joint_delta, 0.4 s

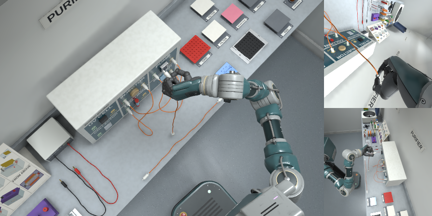R joints 67 39 -24 118 65 -83 -70, 570 -112 509, 95 -5 -32, -4 97 -25, 3, tips 17 33 107, 18 58 108, 6 45 63, -10 43 56, -22 42 51. Torso joints 795. Base. Camera 292 161 1483, 20 -19 -96, -65 -76 1

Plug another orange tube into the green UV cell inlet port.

R562477488458510476502497t500503498i501494497m500500501r500500500l500500500 B500500500
